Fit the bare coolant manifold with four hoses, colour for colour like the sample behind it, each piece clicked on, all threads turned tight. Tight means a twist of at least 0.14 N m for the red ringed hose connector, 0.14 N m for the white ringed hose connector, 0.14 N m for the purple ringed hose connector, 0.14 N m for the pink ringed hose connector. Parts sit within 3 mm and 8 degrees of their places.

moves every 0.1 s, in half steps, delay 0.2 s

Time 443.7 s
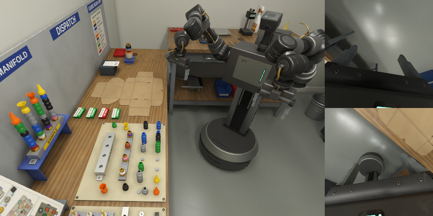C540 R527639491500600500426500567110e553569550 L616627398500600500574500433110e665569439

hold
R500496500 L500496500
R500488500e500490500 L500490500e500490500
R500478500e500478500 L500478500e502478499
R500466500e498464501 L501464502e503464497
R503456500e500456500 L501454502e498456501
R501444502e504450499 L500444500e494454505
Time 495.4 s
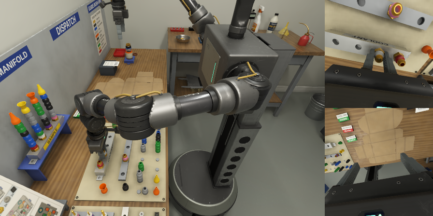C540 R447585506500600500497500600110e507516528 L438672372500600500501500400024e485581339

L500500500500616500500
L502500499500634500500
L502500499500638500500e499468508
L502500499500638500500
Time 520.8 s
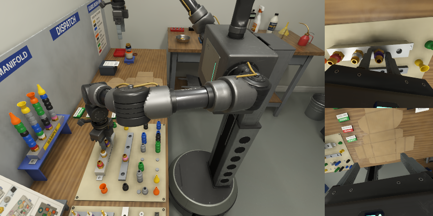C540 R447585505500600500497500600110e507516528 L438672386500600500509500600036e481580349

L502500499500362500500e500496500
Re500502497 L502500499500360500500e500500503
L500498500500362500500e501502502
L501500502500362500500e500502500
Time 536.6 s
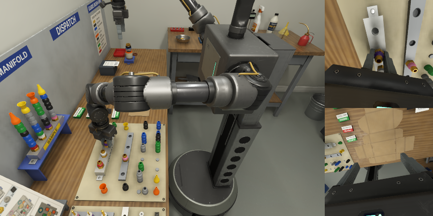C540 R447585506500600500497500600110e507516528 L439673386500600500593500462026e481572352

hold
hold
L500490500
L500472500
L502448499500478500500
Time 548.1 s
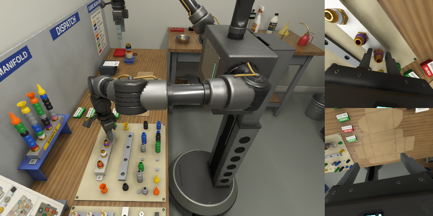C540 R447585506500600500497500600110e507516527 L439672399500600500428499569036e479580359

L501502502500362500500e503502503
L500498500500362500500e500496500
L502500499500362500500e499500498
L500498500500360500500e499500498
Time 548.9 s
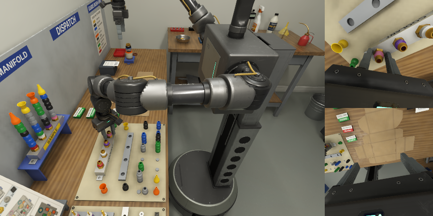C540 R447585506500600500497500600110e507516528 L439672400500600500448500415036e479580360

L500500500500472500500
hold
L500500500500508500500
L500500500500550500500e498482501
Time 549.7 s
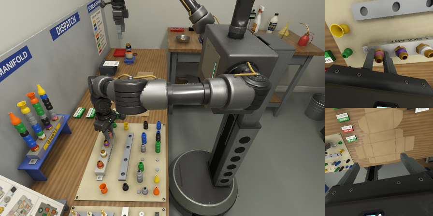C540 R447585506500600500497500600110e507516528 L439672399500600500446500416024e479578360

L500500500500638500500
L500500500500640500500
L500500500500640500500e501488507
L500500500500640500500e500500503
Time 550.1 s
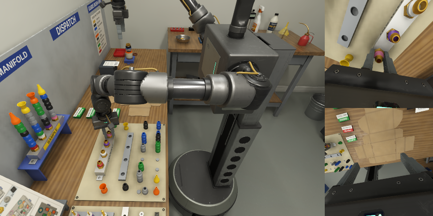C540 R447585506500600500497500600110e507516528 L439672399500600500401500488024e479572363

L500500500500638500500e500502500
L500500500500640500500e500500503
L500500500500640500500e500502500
L500500500500638500500e500502500
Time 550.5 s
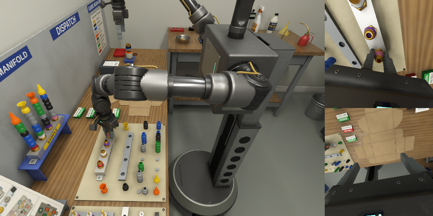C540 R447585505500600500497500600110e507516528 L439672399500600500429500571024e480572363

L498500501500640500500e500498503
L498500501500640500500e500498503
L498500501500640500500e500502500
L498500501500638500500e500502500
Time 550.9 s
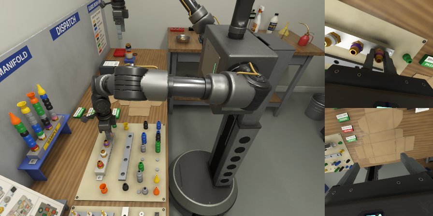C540 R447585505500600500497500600110e507516528 L439672399500600500511500599024e480572363

L498500501500640500500e500500500
L498500501500638500500e500498500
L498500501500640500500e500500500
L500500500500640500500e500500500
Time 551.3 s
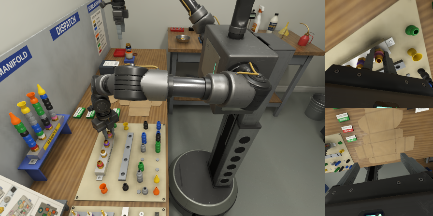C540 R447585505500600500497500600110e507516528 L439672399500600500585500553024e479572363

L500500500500636500500e500498503
L500500500500622500500
L500500500500602500500
L500500500500564500500
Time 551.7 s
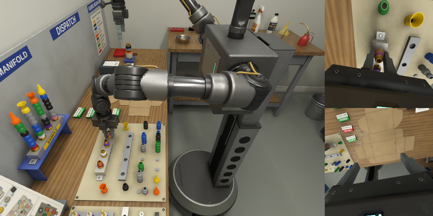C540 R447585506500600500497500600110e507516528 L439672399500600500595500468024e479571364

L500500500500528500500
hold
hold
L500500500500500500512
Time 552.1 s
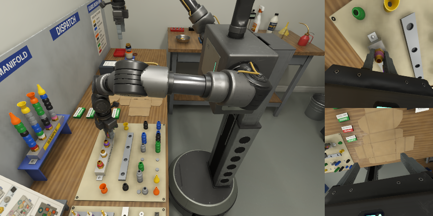C540 R447585506500600500497500600110e507516528 L439672399500600500577500436024e480569365

hold
hold
hold
hold
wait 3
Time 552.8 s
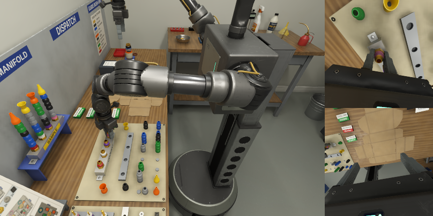C540 R447585506500600500497500600110e507516528 L439672399500600500576500436035e480569365

L500498500500492500500
L500498500500450500500
L500500500500402500500
L500500500500370500500
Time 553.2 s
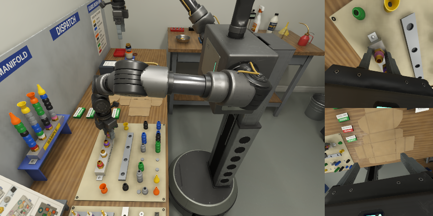C540 R447585506500600500497500600110e507516528 L439672399500600500582500443036e480570365

L500500500500364500500
L500500500500362500500
L500500500500360500500
L500500500500362500500
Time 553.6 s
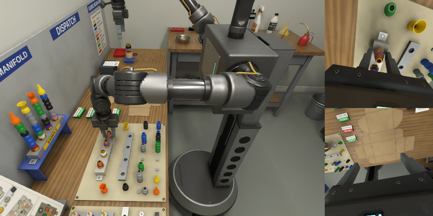C540 R447585506500600500497500600110e507516528 L439672399500600500597500525036e479576361

L501500502500362500500e500520490
L500500500500362500500e499508496
L500500500500360500500e499500498
L500498500500360500500e500498500
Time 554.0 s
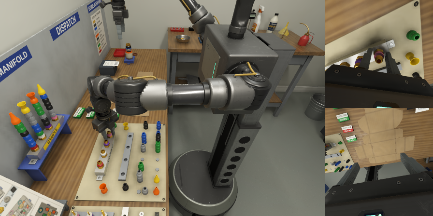C540 R447585506500600500497500600110e507516528 L439673399500600501541499591036e479580359

Re502504496 L501502502499362498500e500500503
L500500500499360498500e498502501
L500502500499360498500e498502501
L500496500498360501500e499498498
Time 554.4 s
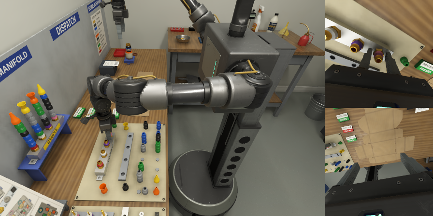C540 R447586506500600500497500600110e507516528 L439673400500600500455500589036e479581360

L502498499498360501500e499496498
L503500500500360500500e499496498
L500500500500360500500e500502500
L498500501500362500500e498500501
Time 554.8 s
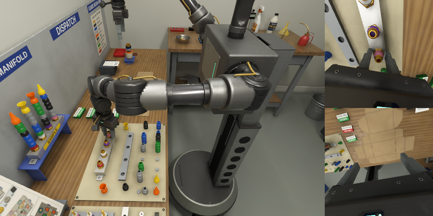C540 R447585506500600500497500600110e507515528 L439672399500600500402500519036e479580360

L500500500500362500500e500500500
L500498500500362500500e499498498
L502500499500362500500e499500498
L500500500500378500500e499504498
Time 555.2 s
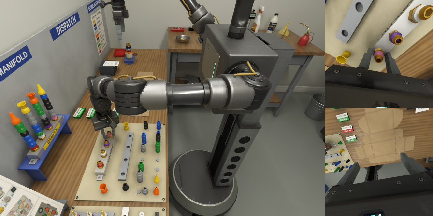C540 R447585506500600500497500600110e507515528 L439672399500600500424500436036e479580360

L500500500500398500482e499498498
L500500500500436500500
L500498500
hold
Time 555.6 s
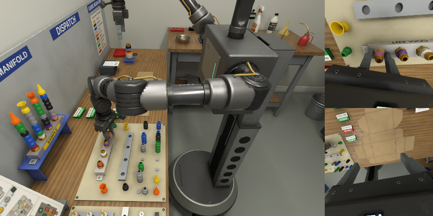C540 R447585506500600500497500600110e507516528 L439673399500600500480500402024e479580360

L500498500500508500500
L500498500500550500491
L500498500500598500500e499474506
L500498500500630500500
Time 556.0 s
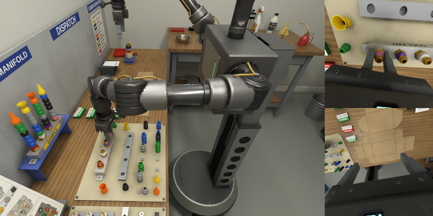C540 R447585506500600500497500600110e507516528 L439673399500600500474500403024e479580360

L500498500500638500500
L500498500500638500500e502464514
L500498500500638500500e502472512
L500498500500640500500e501486507
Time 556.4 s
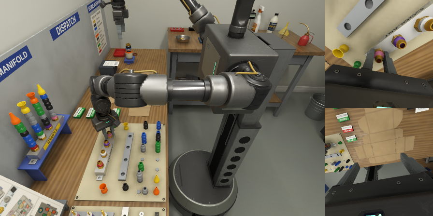C540 R447585506500600500497500600110e507515528 L439673400500600500410500457024e479574362

L500498500500638500500
L499498498500638500500e500498500
L499498498500640500500e500500500
L499498498500640500500e500502497
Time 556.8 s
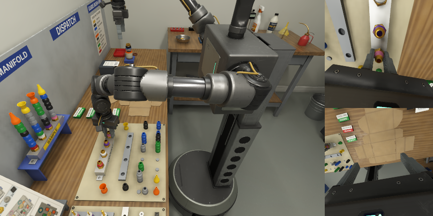C540 R447585505500600500497500600110e507516528 L439673400500600500410500543024e479572364

L499498498500638500500e500498500
L497498500500640500500e500498500
L497498500500638500500e500500500
L498498501500640500500e500500500
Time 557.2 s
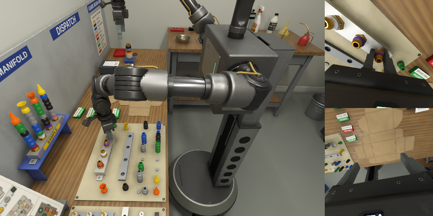C540 R447585506500600500497500600110e507516528 L439673399500600500478500597024e479572363

L498498501500638500500e500500500
L498498501500640500500e500500500
L498498501500638500500e500500500
L498498501500640500500e500498500
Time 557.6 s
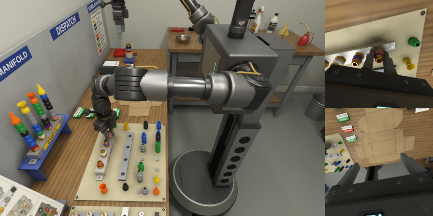C540 R447585505500600500497500600110e507516528 L439673399500600500562500579024e479572363

L498498501502640499500e500498500
L498498501502638499500e500498503
L498498501500636500500e500500500
L498498501500624500500
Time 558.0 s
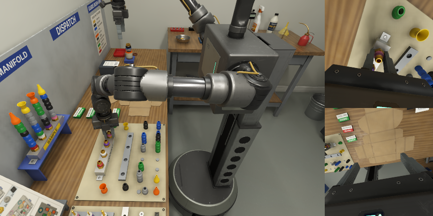C540 R447585505500600500497500600110e507516528 L439673399500600500600500500024e479572363

L498498501500602500500
L500498503500562500500
L501498502500528500500
hold
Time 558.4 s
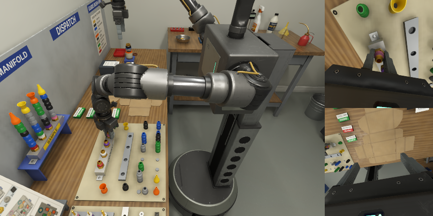C540 R447585506500600500497500600110e507516528 L439673399500600500578500438024e480570364

hold
hold
L501498502500498500512
hold
hold
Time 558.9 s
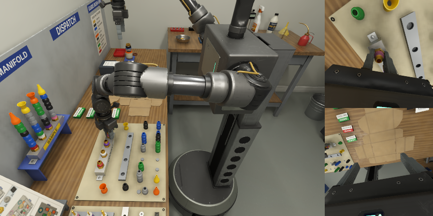C540 R447585505500600500497500600110e507516528 L439673399500600500576500435024e480570364

hold
L499500498500474500500
L499500498500426500500
L499500498500384500500
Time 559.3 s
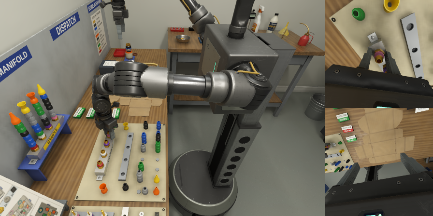C540 R447585506500600500497500600110e507516528 L439673400500600500577500436036e480570364

L500500500500366500500
L501502502500362500500
L500500500500360500500
L502500499500360500500
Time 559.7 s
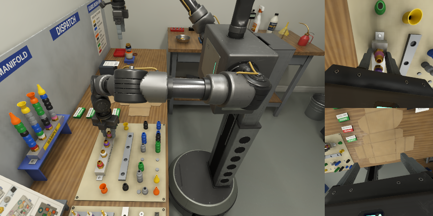C540 R447585506500600500497500600110e507516528 L439673400500600500600500503036e479576362

L502500499500360500500e500522487
L500500500500364500500e498512494
L500500500500364500500e502502499
L500498500498362501500e498494501
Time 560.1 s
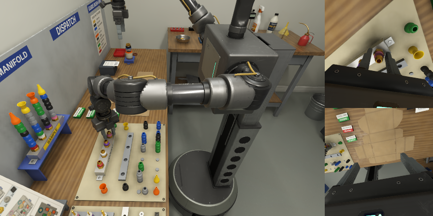C540 R447585506500600500497500600110e507516528 L439673399500600500560500580036e479581360

L503502500498362501500e500498500
L500496503500360500500e500500500
L501502502500362500500e497504500
L499500498500388500500
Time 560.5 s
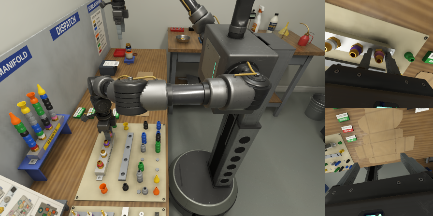C540 R447585506500600500497500600110e507516528 L439673399500600500475500597036e479581360

L499500498500436500500e500498500
L500500500500476500482
hold
hold
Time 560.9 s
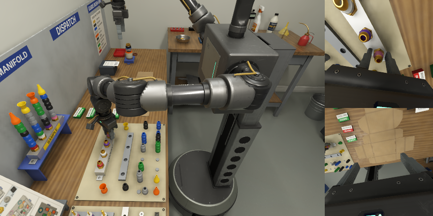C540 R447585506500600500497500600110e507516528 L439673399500600500424500564036e479581360

hold
hold
L500498500500502500492
L500498500500526500500
L500498500500570500500
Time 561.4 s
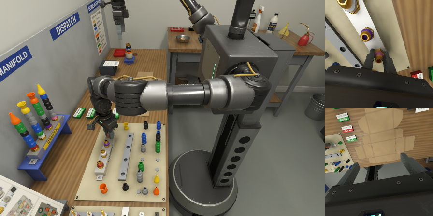C540 R447585505500600500497500600110e507516528 L439673399500600500423500564024e479581360

L500498500500606500500
L500498500500624500500
L500498500500628500500e500466513
L500498500500628500500
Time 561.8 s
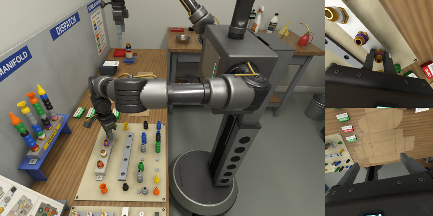C540 R447585506500600500497500600110e507516528 L439673399500600500460500592024e479577361

L500498500500628500500
L500498500500626500500e501486507
L500498500500626500500e500498503
L500498500500628500500
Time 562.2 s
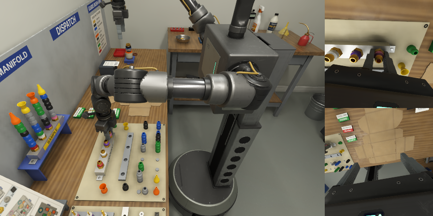C540 R447585506500600500497500600110e507516528 L439673399500600500541500591024e479572363

L500498500500628500500e500498503
L500498500500628500500e500502500
L500498500500620500500e500504497
L500498500500606500500e500502500
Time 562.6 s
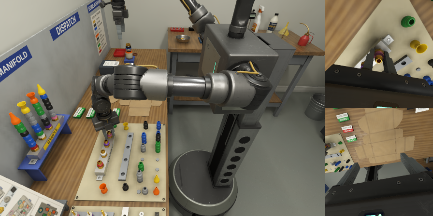C540 R447585506500600500497500600110e507516528 L439673399500600500595500532024e479572363

L500498500500586500500
L500498500500570500500
L500498500500556500500
L500498500500544500500
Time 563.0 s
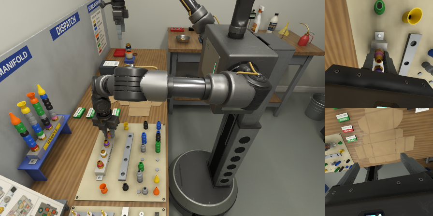C540 R447585506500600500497500600110e507516528 L439673399500600500595500468024e479572363

L500498500500530500500
hold
hold
hold
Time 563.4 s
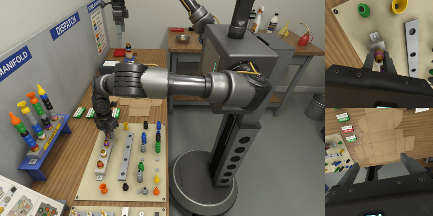C540 R447585506500600500497500600110e507516528 L439673399500600500583500445024e480570364

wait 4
L500496500500506500500
L500496500500512500500
L500496500500522500500
L500496500500526500500
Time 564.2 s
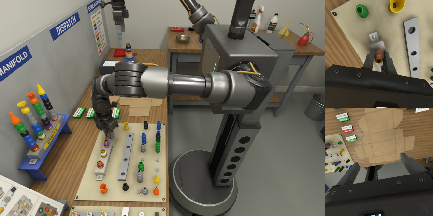C540 R447585506500600500497500600110e507516528 L439673399500600500582500442024e480570364

L500496500500522500500
L500500500500498500500
hold
hold
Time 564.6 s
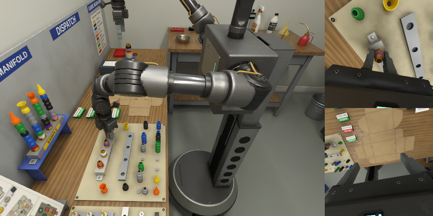C540 R447585506500600500497500600110e507516528 L439673399500600500576500435024e480569365

hold
hold
L501500502500500500512
hold
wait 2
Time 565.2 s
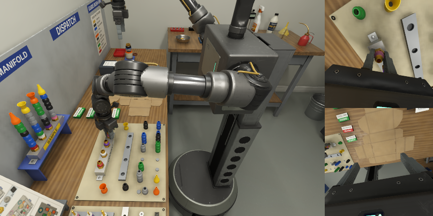C540 R447585505500600500497500600110e507516528 L439673399500600500578500437024e480570365

L502498499
L502482499
L502460499500496500500
L507432499500472500500
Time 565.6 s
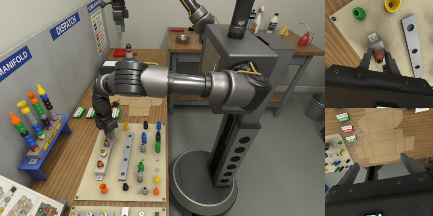C540 R447585506500600500497500600110e507516528 L439672400500600500578500437036e480569365

L520416499500444500503
L551434496500424500500
L583464496500418500500
L604490494499416498500
